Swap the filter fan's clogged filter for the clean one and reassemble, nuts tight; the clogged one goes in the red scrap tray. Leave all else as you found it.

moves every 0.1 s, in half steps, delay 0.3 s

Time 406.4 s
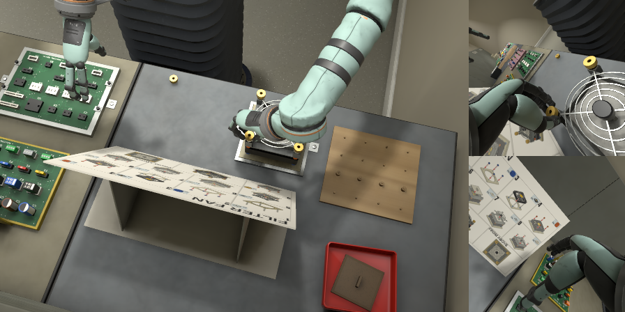C567 R434674364500600500475500403081t513490603i518589604m503590605e391581417 L507711350499600500586500449014t513474604i520447605m505448605e561645399

L500496503499618496500
L500496503500618497500t496495498
L500496503499618498500t497497499i500501500m500501500e466494487
L500496503497616497500t500499500m500501500e485488492
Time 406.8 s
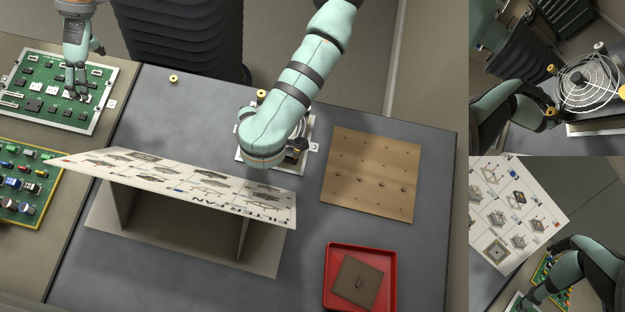C567 R434674364500600500475500403081t513490603i518589604m503590605e391581417 L506711350498600500514500401014t515475605i520448605m505449605e543647388

L500494503497580497500t501501500i500499500m500499500e494482492
L500496503499488498500t501502500i500499500m500498500
L500496503500414500500t500502500i500498500m500497500
L500498503500388500500t500502500i500497500m500497500
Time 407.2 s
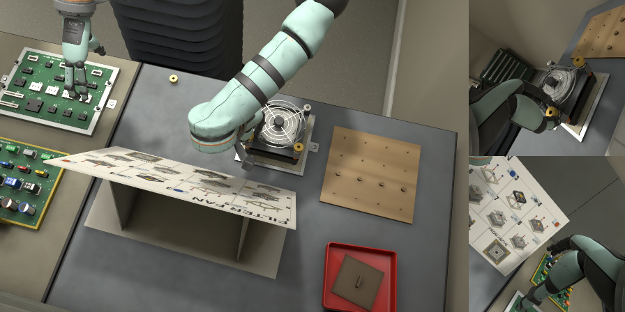C567 R433674364500600500475500403081t513490603i518589604m503590605e391581417 L506711350499600500434500425015t514475605i520447605m505448605e535645385

L501496502500402500500i500498500
L500496503500446500500
L498496504500484500500t499501500i500499500m500499500
Lt499500500
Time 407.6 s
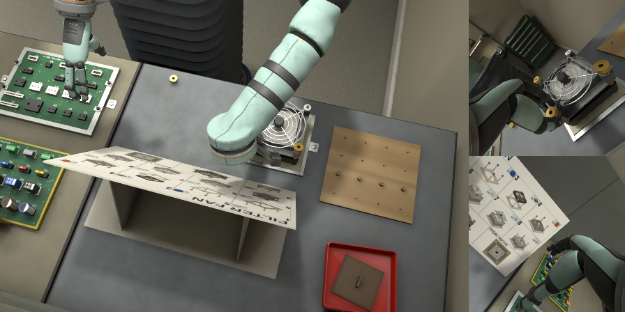C567 R434674364500600500475500403081t513490603i518589604m503590605e391581417 L507711350500600500486500401020t515478605i520445605m505445605e536642384

hold
Lt499494500i500505500m501505500
hold
L500496503500512500500t499494500i500505500m500505500
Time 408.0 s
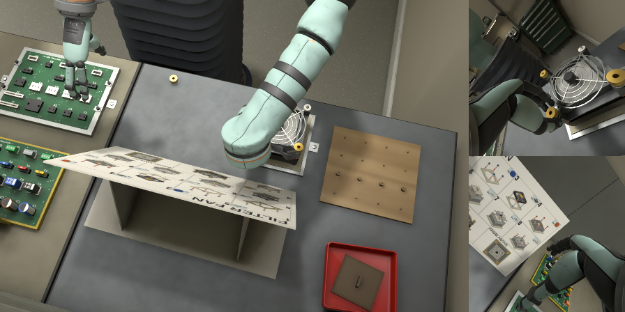C567 R434674364500600500475500403081t513490603i518589604m503590605e391581417 L506711350500600500501500400022t514478605i520444605m505444605e538642385

L500496503500540500500t500498500i499502500m500501500
L500496503500566500500t500491497i499503499m499504498
L498496504500580500500t501483494i498507497m500507496
L497496503499582498500t501477491i498510496m499511495
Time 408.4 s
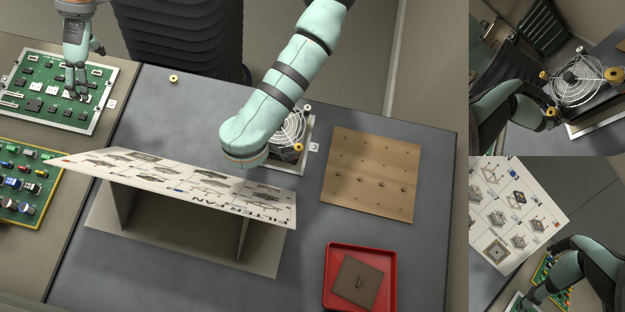C567 R434674364500600500475500403081t513490603i518589604m503590605e391581417 L506711350500600500493500400015t513475605i521448606m505447606e538642385

L500496503499578498500m500509496
L500496503500570500500t497484494i499508497m500507497
L500496503500560500500t495486495i499508498m501505498e505502503
L500496503500544500500t496492498i500505499m500503499
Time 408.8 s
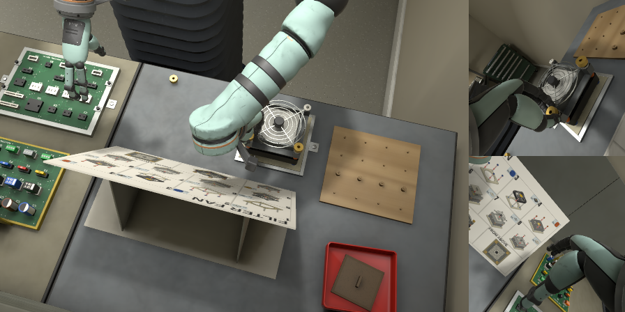C567 R433674364500600500475500403081t513490603i518589604m503590605e391581417 L506711350500600500439500421012t517472604i520448605m505449605e535643384

L500496503500518500500t499498500i500501500m500501500
L500496503500494500500t500501500i500499500m500499500
L500496503500480500500i499498500m500498500
L498496501499476498500t499501500i499498500m500497500
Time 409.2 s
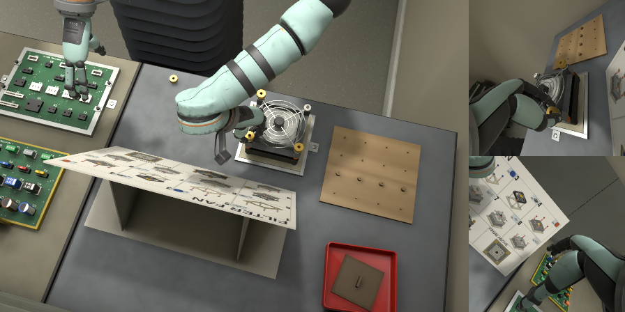C567 R434674364500600500475500403081t513490603i518589604m503590605e391581417 L506711350500600501413500451012t518473605i520448605m505449605e536644385

L497496503499478498500t499502500i500497500m500497500
L498496504500484500500t498506500i500494500m500494500
Lt496506500m500494500
L500496503500498500500i500497500
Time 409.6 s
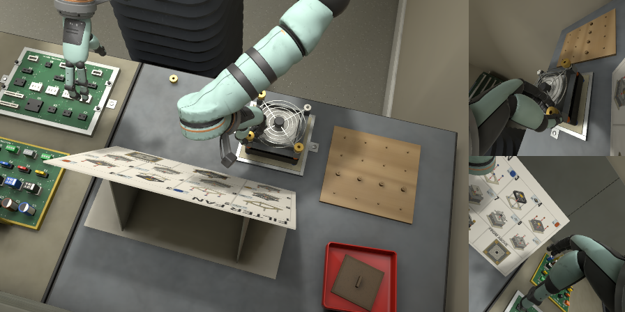C567 R434674364500600500475500403081t513490603i518589604m503590605e391581417 L506711350500600500421500439017t518475605i519446605m505447605e536643384

Lt497502500
hold
Lm501500500
Lt499500500e499526508
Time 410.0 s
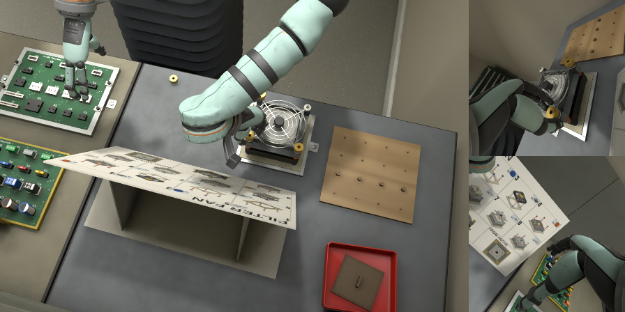C567 R434674364500600500475500403081t513490603i518589604m503590605e391581417 L506711350500600501424500435028t514481605i520440605m505440605e535643384

Le502540514
Le499540514
Le496536514
hold
hold
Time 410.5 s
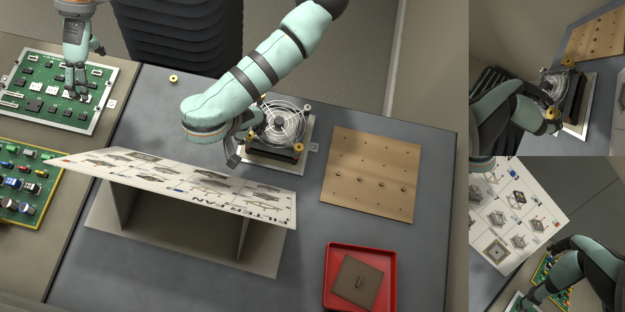C567 R434674364500600500475500403081t513490603i518589604m503590605e391581417 L506711350500600501424500435028t513481605i520440605m506440605e536647386

hold
L497470505500490500500
L490446513500478500500
L464456541500450500500e506432479
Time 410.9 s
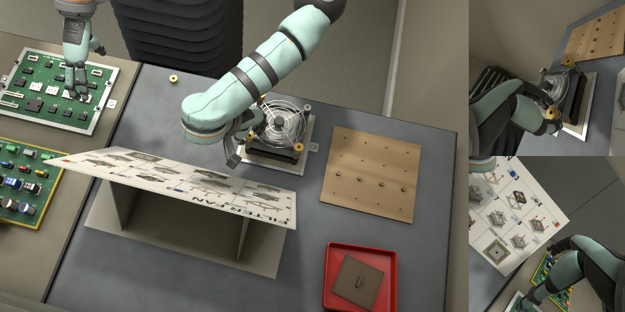C567 R434674364500600500475500403081t513490603i518589604m503590605e391581417 L506711350500600501424500435028t513481605i520440605m506440605e536651387

L436478572500420500500e504450486
L423490586500406500500e514484501
L418494589501404502500
L418496592501404502500
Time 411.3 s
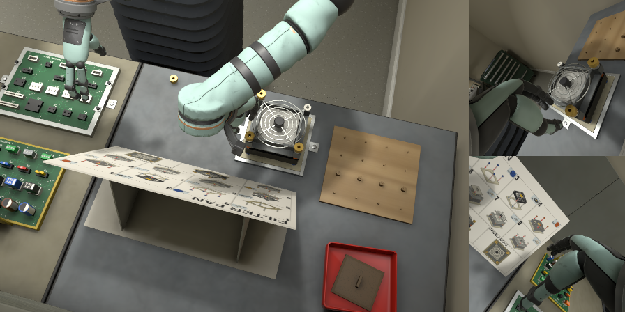C567 R434674364500600500475500403081t513490603i518589604m503590605e391581417 L501703356500600500445500416028t513481605i520440605m506440605e537642384

L418498592501404502500
L418498589501406502500
L418498589500406503500
L423508586500402503500
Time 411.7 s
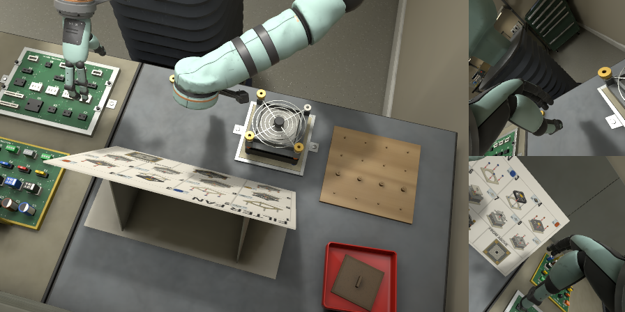C567 R434674364500600500475500403081t513490603i518589604m503590605e391581417 L483703375501600499514499401028t513481605i520440605m506440605e543641386

L429522578501400504500
L451552554501400504500
L473580530501404504500e525578560
L487580516500422506500e518582568
